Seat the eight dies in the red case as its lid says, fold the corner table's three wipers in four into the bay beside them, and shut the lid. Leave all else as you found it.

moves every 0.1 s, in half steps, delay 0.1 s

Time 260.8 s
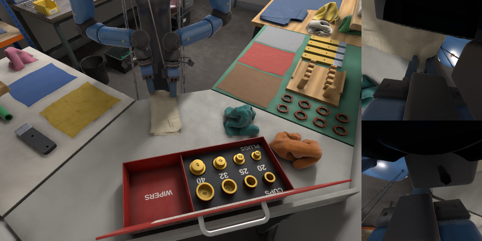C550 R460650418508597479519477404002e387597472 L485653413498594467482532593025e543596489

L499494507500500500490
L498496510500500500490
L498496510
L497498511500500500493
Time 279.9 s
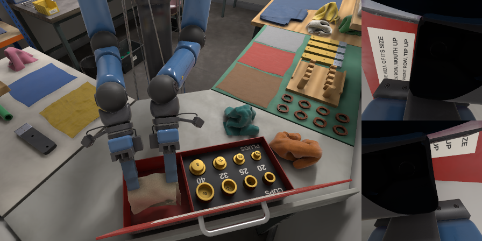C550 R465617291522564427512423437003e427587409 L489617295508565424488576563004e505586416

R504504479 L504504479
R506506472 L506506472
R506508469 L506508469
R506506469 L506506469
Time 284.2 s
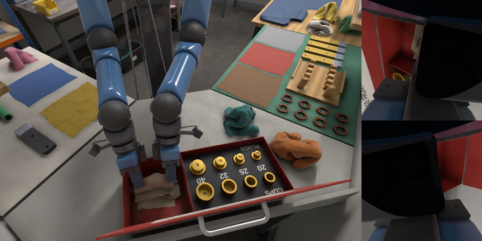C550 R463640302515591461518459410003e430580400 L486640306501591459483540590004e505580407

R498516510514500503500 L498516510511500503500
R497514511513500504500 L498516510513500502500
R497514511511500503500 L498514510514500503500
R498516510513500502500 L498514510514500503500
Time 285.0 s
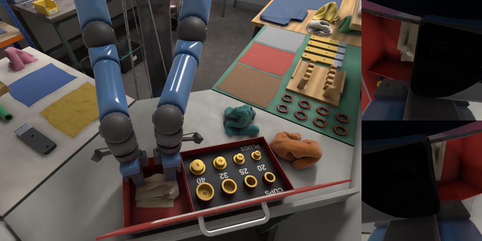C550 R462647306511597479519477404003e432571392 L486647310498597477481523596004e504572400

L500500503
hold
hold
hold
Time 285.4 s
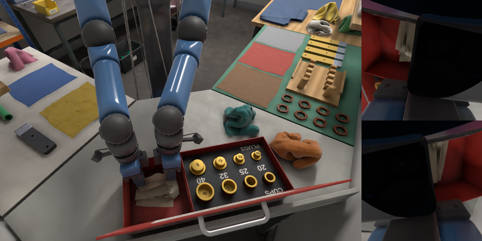C550 R462648306511598481519479404003e433570391 L486648311497598478481521596004e504572399

hold
R499498504503500500500 L499498504504500501500
R498496510506500500500 L498494510507500501500
R498494513507500501500 L498492513507500501500
R497492514507500501500 L497492511507500501500
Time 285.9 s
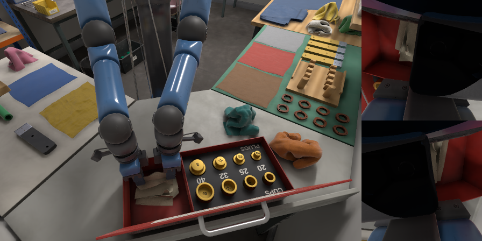C550 R462647307511598483519481404003e432570391 L485647312497598481481518597004e504572399

R497492511507500501500 L498492510507500501500
R497492511504500501510 L498492510506500500510
R499494507503500500507 L499494507503500500506
R500496503503500500513 L499496504500500500512
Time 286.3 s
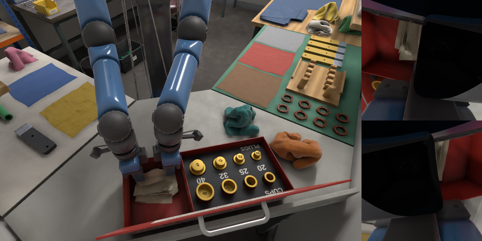C550 R461646310510599487519485403003e432571392 L485645314496599485481514597004e504572399

R500492500 L500494500
R500488500500500500507 L500490500500500500505
R500478500497500500500 L500476500
R500464497 L500464500497500500500
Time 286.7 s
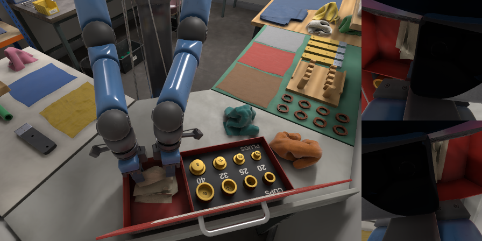C550 R461643310510599487519486403018e432571392 L485644314496599485481514597018e505573400

R501452499494500500500 L501452499493500499500
R501448499490500498483 L500448497492500497482
R501460499492500497500 L500460497493500499500
R499472496493500499500 L501472496492500500500
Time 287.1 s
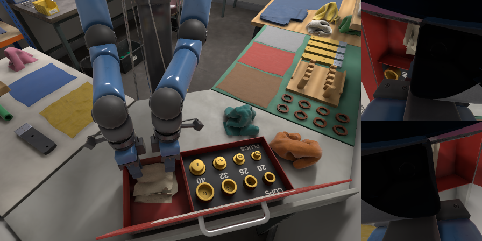C550 R462633309511598482519480404018e431575396 L485633314497598480481519596017e505576403

R499470493489500497500 L501472493489500497500
R501462493484500496500 L501464493484500496500
R503460494483500497500 L500456494483500497500
R503458494484500498500 L501458496483500497500
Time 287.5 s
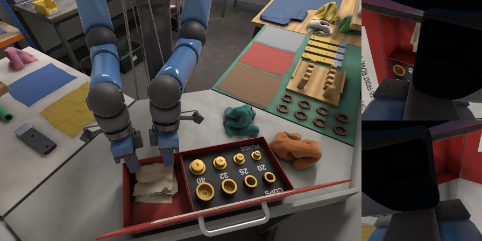C550 R462626308513595473518471406000e430578399 L485626312499595470482529594000e505579406

R501466496487500498500 L501466496486500497500
R501478496490500498500 L501478496492500497500
R500490497
L500496497
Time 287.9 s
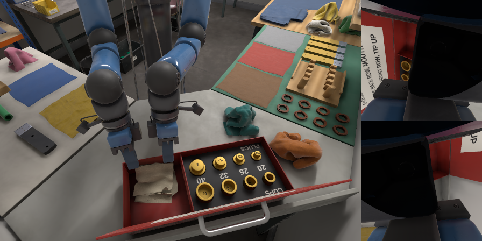C550 R462620307514592465518462409000e430581402 L485620311501593462482537591000e505581409

hold
hold
hold
R503496500503500500500 L507490507497500500500
R503492497504500501500 L517480514
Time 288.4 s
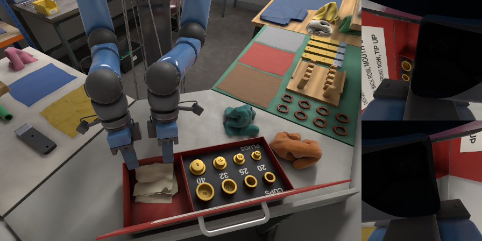C550 R462620307514592465518462409000e430581402 L485620311501593462482537591000e505581409

R506490494506500503500 L529466524496500499500
R509488494508500503500 L541452533493500499500
R507486496510500504500 L552440542492500500500
R507486496508500506500 L557436547490500498540
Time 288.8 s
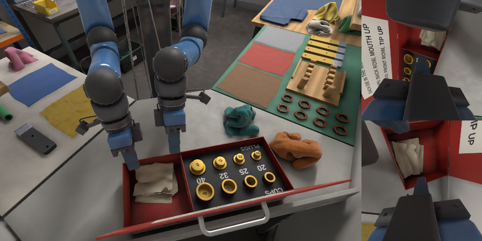C550 R463618305512594469518467407000e431578398 L492612316501591458483541589000e508585414

R507486496507500504500 L566444553490500496500
R507484496508500503500 L573454557490500496500
R506486494510502504500 L576462560490500496500
R506486494510502504500 L577466559489502494500
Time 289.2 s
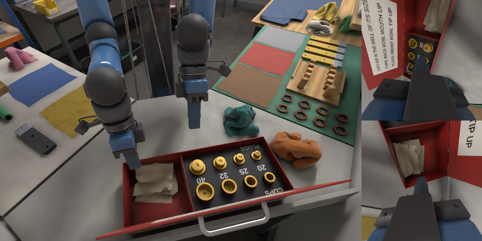C550 R465615304509596475519474405000e434572393 L506600327503587451484549586000e513591423

R507486493508500503500 L580468559489502494500
R509484494508500503500 L578468560490500493500
R507486496508500506500 L577468559490500493500
R506486494508500506500 L577470559490502496500
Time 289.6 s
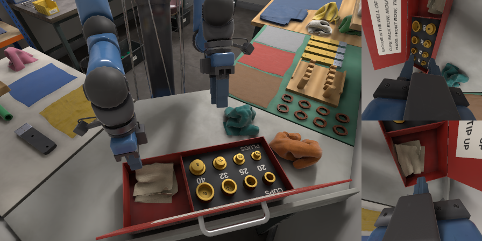C550 R466612303506598482519481404000e436565388 L523592340506583444487556581040e519596434

R506486494508500503500 L570472555490502496500
R506486494508500503500 L559474546492500494500
R504488496507500504500 L543482533494500497500
R503490497506502503500 L528490520496500499500
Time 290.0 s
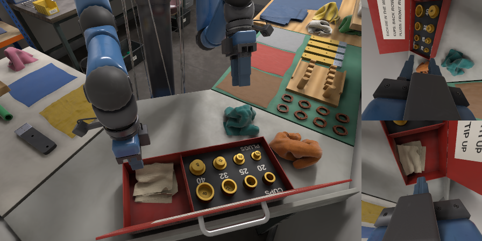C550 R468609302503599489520489403000e438557383 L539586352508578438490563577040e524599442

R501494499 L514494509
R500498500500500500500
hold
hold
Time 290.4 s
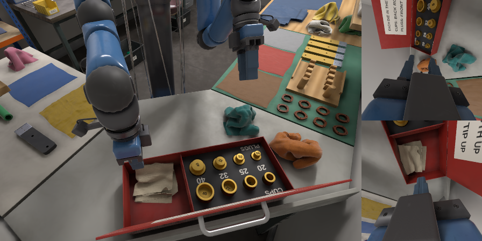C550 R468608301502600491519491402000e439553381 L543585355508576436490564576040e525599444

L499500501
R500506500e500506500 L499506501e500508500
R500518500e500518500 L500518500e500520500
R500532500e500532500 L500532500e501532499
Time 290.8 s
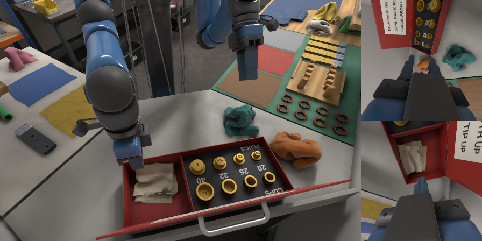C550 R468608301502600491519491402000e439554381 L542585355508576436490564576040e525600444

R500542500e500540500 L500544500e500540503
R500552500e500542500 L500552500e497544508
R500548500e500540500 L500546500e499542504
R500542500e500540500 L500542500e500540503
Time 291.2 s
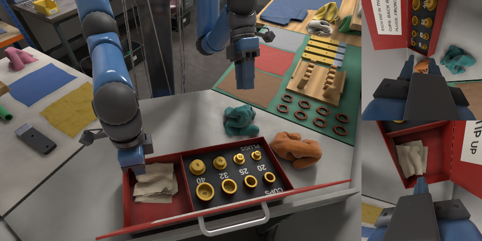C550 R468618301502600491519491402000e439562381 L542595355508577436490564576040e524608445

R500536500e500540500 L499538501e500540500
R501536501e500540500 L499538501e501540499
R500540500e500540500 L500540500e500540500
R500540500e500540500 L500540500e500540500
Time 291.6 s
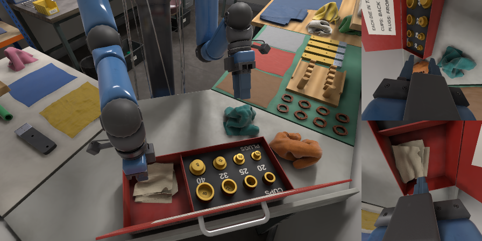C550 R468627301502600491519491402000e440571381 L542604355508576436490564576040e524617445

R500536500e500540500 L501538501e501540499
R500538500e500540500 L500538500e501540499
R500538500e500540500 L500538500e501540499
R499538501e500542500 L500538500e500540497
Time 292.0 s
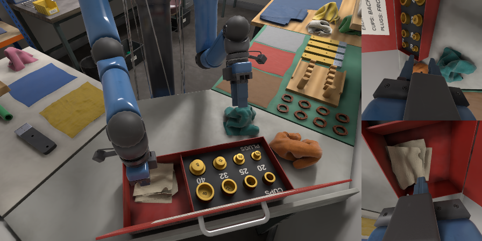C550 R468636301502600491519491402000e440580381 L542613355508577436490564576040e524626445

R500530500e500542500 L499530501e501538493
R500520500e500530500 L499518501e503530489
L500506500
hold
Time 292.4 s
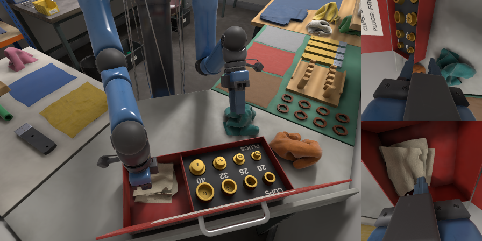C550 R468643301502600491519491402000e440588381 L542620355508577436490564576040e525634444

hold
hold
hold
R500512500
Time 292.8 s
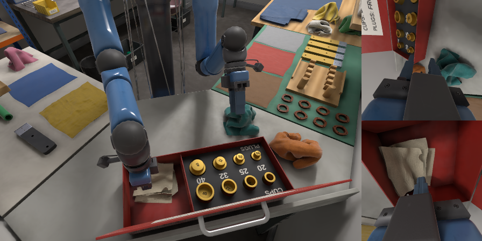C550 R468643301502600491519491402000e440588381 L542619355508577436490564576040e525634444

R501522499503500500500
R501526499
R500526497503500500500
R500524500
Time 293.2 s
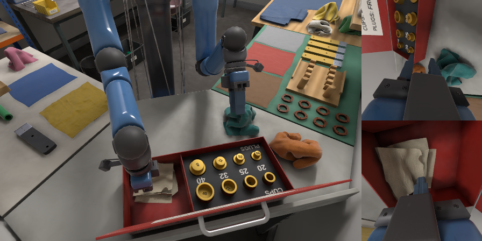C550 R468646301502600492519492402000e440586380 L542620355508577436490564576040e525634444

R501516499
R500514500
R500510500
R501506493497500500500
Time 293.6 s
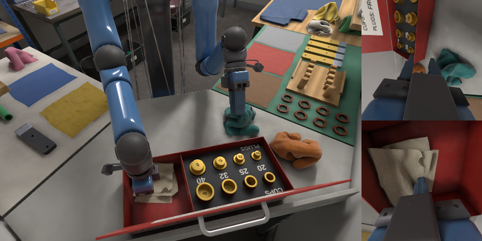C550 R468651301502600494519493402000e440583379 L542620355508577436490564576040e525634444

R503506486494500500500
R503506483493500499500
R503506483493500499500
R503506483492500497500
